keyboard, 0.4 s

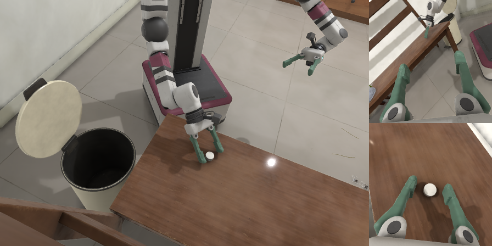R 163 672 404, 45 64 -62, -81 0 -59, 60. L 536 580 784, -74 20 -64, -57 34 75, 100. Camera 695, 9 79 61, 99 -11 0

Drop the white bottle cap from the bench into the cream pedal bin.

R> x37
